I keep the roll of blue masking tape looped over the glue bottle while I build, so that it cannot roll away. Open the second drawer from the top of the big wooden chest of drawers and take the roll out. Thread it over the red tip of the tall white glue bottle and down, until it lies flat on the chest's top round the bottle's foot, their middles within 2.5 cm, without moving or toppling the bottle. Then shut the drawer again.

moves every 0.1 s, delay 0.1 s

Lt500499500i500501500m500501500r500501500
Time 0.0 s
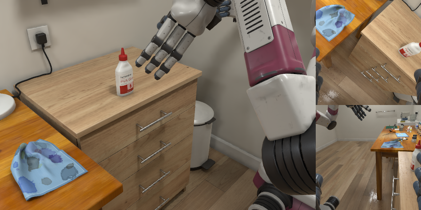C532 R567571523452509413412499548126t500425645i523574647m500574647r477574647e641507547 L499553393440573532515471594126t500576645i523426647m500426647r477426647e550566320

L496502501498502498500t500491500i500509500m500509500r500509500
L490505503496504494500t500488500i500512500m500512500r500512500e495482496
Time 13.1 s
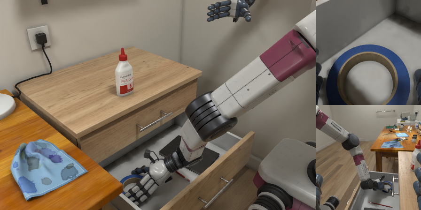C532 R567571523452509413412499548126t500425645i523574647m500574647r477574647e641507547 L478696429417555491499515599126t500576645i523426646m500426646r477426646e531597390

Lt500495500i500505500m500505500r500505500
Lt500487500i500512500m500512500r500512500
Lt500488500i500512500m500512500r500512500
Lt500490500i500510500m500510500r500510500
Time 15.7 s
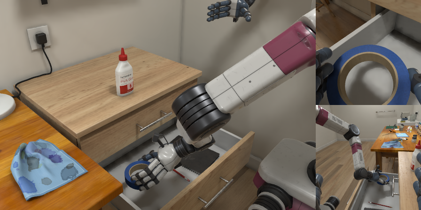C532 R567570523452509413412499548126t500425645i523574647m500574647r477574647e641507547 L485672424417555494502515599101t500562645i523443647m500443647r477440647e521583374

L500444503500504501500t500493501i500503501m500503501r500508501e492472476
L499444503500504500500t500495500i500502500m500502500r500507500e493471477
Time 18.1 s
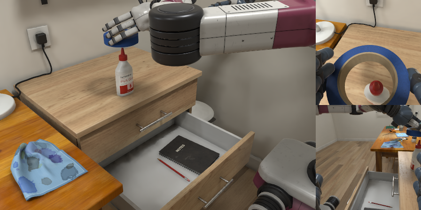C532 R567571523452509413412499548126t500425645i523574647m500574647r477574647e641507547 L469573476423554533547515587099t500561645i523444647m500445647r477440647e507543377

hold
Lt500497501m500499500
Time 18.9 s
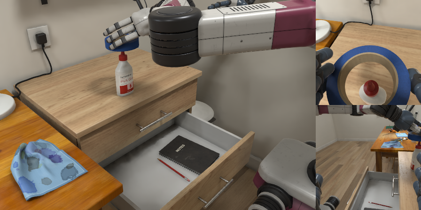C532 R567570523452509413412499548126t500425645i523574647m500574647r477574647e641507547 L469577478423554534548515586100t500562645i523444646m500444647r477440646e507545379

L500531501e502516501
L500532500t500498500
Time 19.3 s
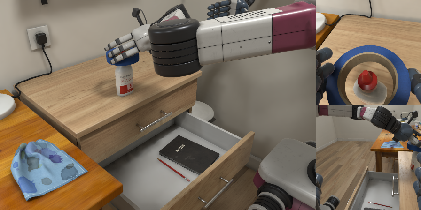C532 R567570523452509413412499548126t500425645i523574647m500574647r477574647e642507547 L469591478423554534548514586101t500562645i523443647m500444647r477440646e508551379

L500532500
L501532500t500498501
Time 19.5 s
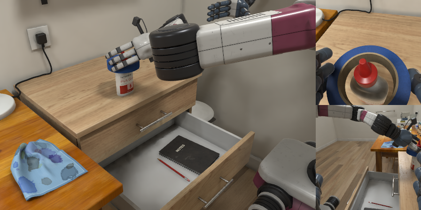C532 R567571523452509413412499548126t500425645i523574647m500574647r477574647e641507547 L469598478423554534548514586101t500562644i523443647m500444647r477440646e509553380

L500531500
L500531500e503516503
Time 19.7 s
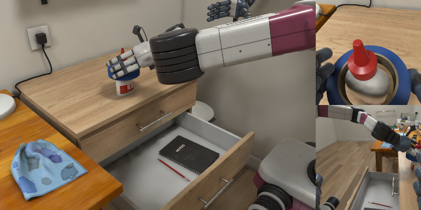C532 R567571523452509413412499548126t500425645i523574647m500574647r477574647e641507547 L469605478423554534548514586101t500563644i523443647m500444647r477440646e509556381

L500529500
L501525499
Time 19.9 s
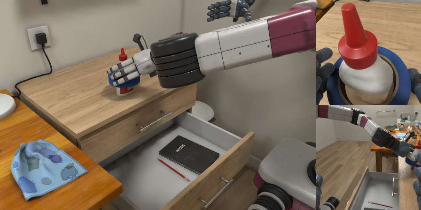C532 R567571523452509413412499548126t500425645i523574647m500574647r477574647e641507547 L469611479423554534548514586101t500563645i523443647m500444647r477440646e510559382

L501519500
L501517500
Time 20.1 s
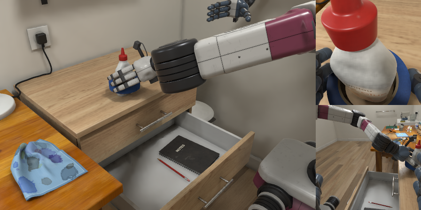C532 R567571523452509413412499548126t500425645i523574647m500574647r477574647e642507547 L469616479423554534548514586101t500563645i523443647m500444647r477440646e510562382

L500514500
L500510500
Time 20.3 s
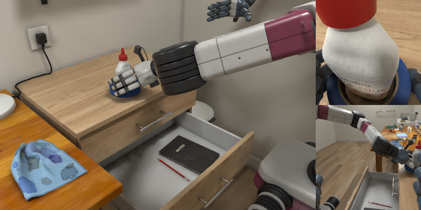C532 R567570523452509413412499548126t500425645i523574647m500574647r477574647e642507547 L469620478423554534548514586101t500563645i523443647m500444647r477440646e511563383

L500504499
L500502499
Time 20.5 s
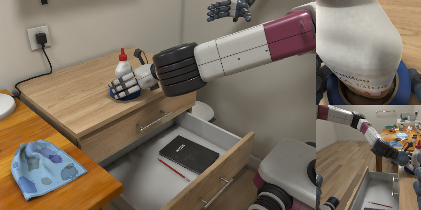C532 R567571523452509413412499548126t500425645i523574647m500574647r477574647e642507547 L469623479423554534548514586101t500563645i523443647m500444647r477440646e511564384

hold
L500501500500500500500
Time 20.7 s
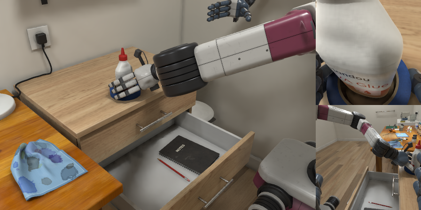C532 R567570523452509413412499548126t500425645i523574647m500574647r477574647e642507547 L469623478423554534548515586101t500563645i523443647m500444647r477440646e511564384

L500501500
Lt500499500r500501500
Lt500501500r500501500
Lt500502500i500498500m500498500r500499500
Lt500503500i500497500m500497500r500497500
Lt500504500i500495500m500495500r500496500
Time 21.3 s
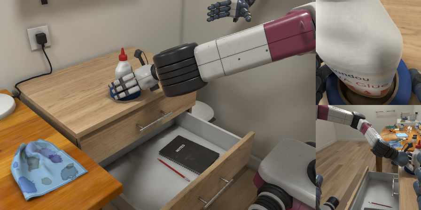C532 R567571523452509413412499548126t500425645i523574647m500574647r477574647e641507547 L469623478423553534549515586104t500564645i523442647m500443647r477439646e511564384

Lt500507500i500491500m500491500r500492500
Lt500510500i500490501m500483499r500492501
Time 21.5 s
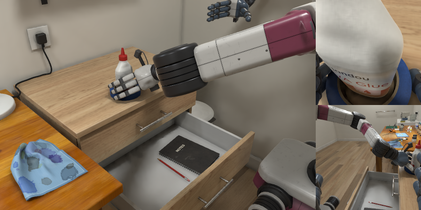C532 R567571523452509413412499548126t500425645i523574647m500574647r477574647e641507547 L469623478423554534549515586110t500567645i523439647m500439647r477437646e511564384

Lt500507501m500487500
Lt500505500i500493500m500494500r500494500
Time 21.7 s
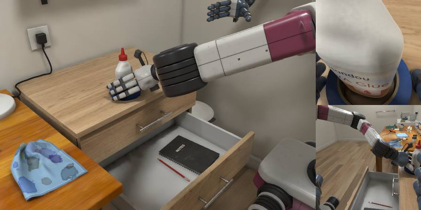C532 R567571523452509413412499548126t500425645i523574647m500574647r477574647e641507547 L469623478423554534548515586126t500573645i523431647m500428647r477430646e511564384

hold
Lr500498500
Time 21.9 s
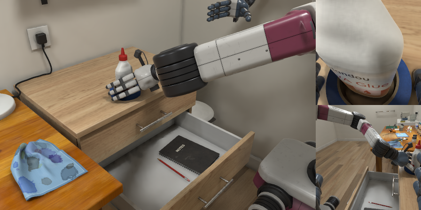C532 R567570523452509413412499548126t500425645i523574647m500574647r477574647e642507547 L469623478423554534548515586126t500576645i523427647m500425647r477426646e511564384

hold
L504498498
L511494495
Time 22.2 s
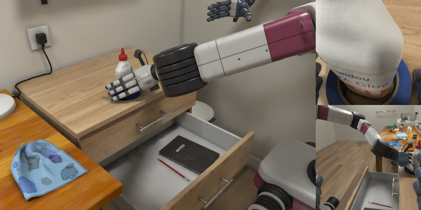C532 R567570523452509413412499548126t500425645i523574647m500574647r477574647e642507547 L469623478423554534548515586126t500576645i523426647m500426647r477426646e511564384

L519489491
L526485488
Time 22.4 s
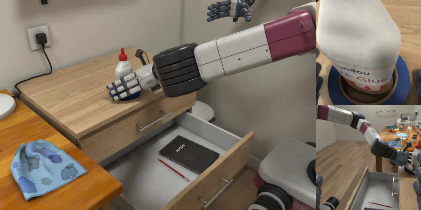C532 R567571523452509413412499548126t500425645i523574647m500574647r477574647e641507547 L471622477423554534549514586126t500576645i523426647m500426647r477426646e511564383

L531484483500501498500e501496481
L536485477501502495500
